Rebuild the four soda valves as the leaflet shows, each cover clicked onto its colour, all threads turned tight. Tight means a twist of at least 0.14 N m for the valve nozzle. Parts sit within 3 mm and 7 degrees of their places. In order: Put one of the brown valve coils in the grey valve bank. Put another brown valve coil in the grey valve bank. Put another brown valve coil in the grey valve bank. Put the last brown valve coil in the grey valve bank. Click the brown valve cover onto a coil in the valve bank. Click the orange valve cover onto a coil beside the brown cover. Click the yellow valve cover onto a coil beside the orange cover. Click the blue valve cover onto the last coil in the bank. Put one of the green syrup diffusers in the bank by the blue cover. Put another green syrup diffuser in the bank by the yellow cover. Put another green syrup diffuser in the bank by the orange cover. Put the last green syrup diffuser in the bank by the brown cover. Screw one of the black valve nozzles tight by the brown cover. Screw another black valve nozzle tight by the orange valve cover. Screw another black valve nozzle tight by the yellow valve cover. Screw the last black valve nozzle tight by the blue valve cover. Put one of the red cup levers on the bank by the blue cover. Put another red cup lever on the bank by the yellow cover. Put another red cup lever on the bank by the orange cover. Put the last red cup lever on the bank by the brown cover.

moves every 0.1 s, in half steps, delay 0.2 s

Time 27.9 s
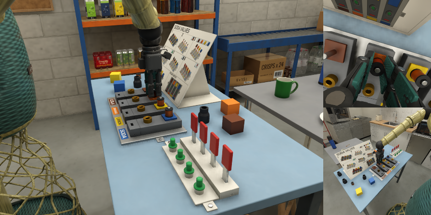C526 R491588470500600500530500405027e462466374

hold
R498498500
hold
hold
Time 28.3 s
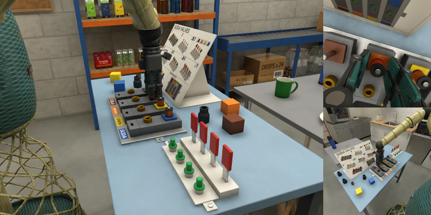C526 R490589470500600500530500405040e462466374

R500476500
R498452504500500500503e485484489
R491444533500500500503e491480511
R483450564e500476546
R477468590e508476574
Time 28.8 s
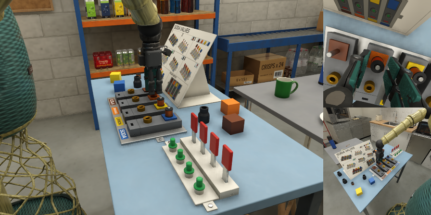C526 R490584471500600500530500405042e460464373

R472484601500500500504e515484589
R472494603e516490595
R472498603500500500506e514494597
R472502605e514500597
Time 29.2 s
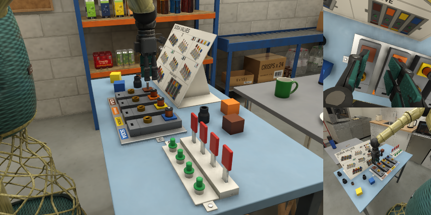C526 R486576488500600500530500405043e461459387

R472504605502500502503e512502595
R472506605e508506596
R472508603e506510596
R472510603e502512596
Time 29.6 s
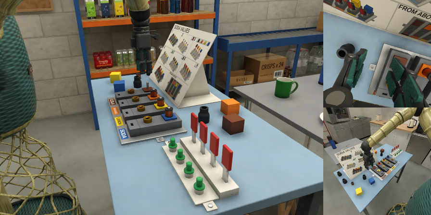C526 R480576511500600499530499405052e464458409

R472510603e500514594
R472514603e498520595
R474516602500500500503e496524595
R474522596e495528591
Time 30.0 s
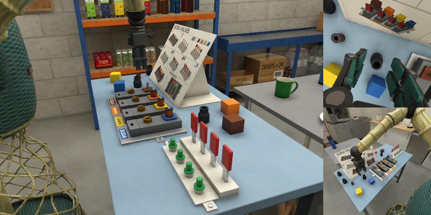C526 R474578534500600500530500405052e464461430

R475526588e493528583
R483528566e495526563
R491528539e499520538
R497516514e501510516
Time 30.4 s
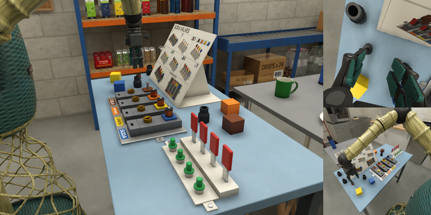C526 R467583557499600499530499405055e462468454

R500506502
hold
hold
hold
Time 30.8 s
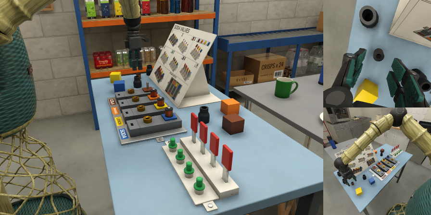C526 R467586560500600499530499405055e462470456

hold
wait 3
R506512502
R512526503
R510538503
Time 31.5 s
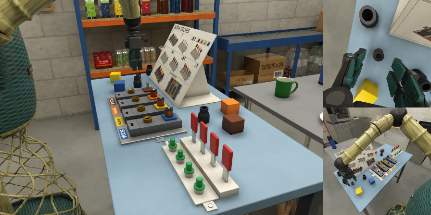C526 R467587560500600500530500405055e462470457

R504544502e509524509
R500542500e509524509
R500534500e507518507
R500518500
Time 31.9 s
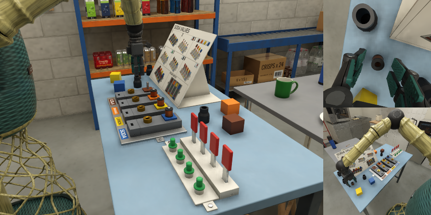C526 R469596560500600499530500405055e464475459

hold
hold
R500498500502500500460
R500500500502500500460
